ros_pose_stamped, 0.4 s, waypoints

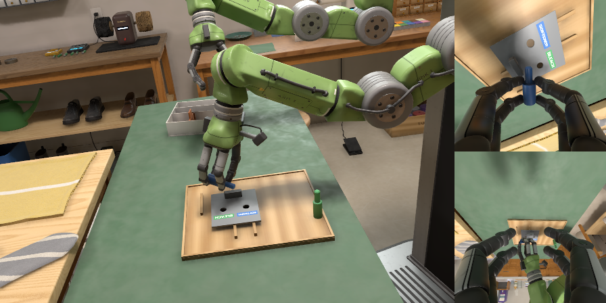R 551 -217 217, 11 49 -87, -98 22 0, 46, tips 18 -31 146, 18 31 147, -18 31 147, -18 -31 147. L 640 17 76, 28 -3 -96, 67 72 18, 15, tips 19 14 146, 18 -18 146, -18 -17 146, -18 16 146. Base. Camera 817 782 551, -23 -86 -46, -94 33 -13
right_pose: {position: {x: 0.5515, y: -0.2169, z: 0.2172}, orientation: {x: -0.603, y: 0.754, z: 0.161, w: 0.203}}
right_gripper: {position: 0.0456}
right_thumb: {thumb_x: 0.0183, thumb_y: -0.0309, thumb_z: 0.1465}
right_index: {index_x: 0.0184, index_y: 0.0308, index_z: 0.1467}
right_middle: {middle_x: -0.0184, middle_y: 0.0309, middle_z: 0.1469}
right_ring: {ring_x: -0.0184, ring_y: -0.0309, ring_z: 0.1467}
left_pose: {position: {x: 0.6396, y: 0.0171, z: 0.0755}, orientation: {x: 0.370, y: 0.918, z: 0.041, w: 0.137}}
left_gripper: {position: 0.0154}
left_thumb: {thumb_x: 0.0188, thumb_y: 0.0137, thumb_z: 0.1459}
left_index: {index_x: 0.0184, index_y: -0.0177, index_z: 0.1457}
left_middle: {middle_x: -0.0184, middle_y: -0.0170, middle_z: 0.1460}
left_ring: {ring_x: -0.0184, ring_y: 0.0160, ring_z: 0.1462}
base: {forward: 0.0000, left: 0.0000, turn_left: 0.000}

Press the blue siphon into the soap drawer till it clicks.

right_pose: {position: {x: 0.5628, y: -0.1811, z: 0.2252}, orientation: {x: -0.603, y: 0.754, z: 0.162, w: 0.203}}
right_index: {index_x: 0.0184, index_y: 0.0311, index_z: 0.1467}
right_middle: {middle_x: -0.0184, middle_y: 0.0312, middle_z: 0.1469}
right_ring: {ring_x: -0.0184, ring_y: -0.0314, ring_z: 0.1467}
left_pose: {position: {x: 0.6158, y: -0.0032, z: 0.0919}, orientation: {x: 0.607, y: 0.742, z: 0.127, w: 0.254}}
left_gripper: {position: 0.0002}
left_thumb: {thumb_x: 0.0187, thumb_y: 0.0040, thumb_z: 0.1421}
left_index: {index_x: 0.0184, index_y: -0.0030, index_z: 0.1408}
left_middle: {middle_x: -0.0184, middle_y: -0.0013, middle_z: 0.1402}
left_ring: {ring_x: -0.0184, ring_y: 0.0001, ring_z: 0.1402}
base: {forward: -0.0001, left: 0.0000, turn_left: 0.000}
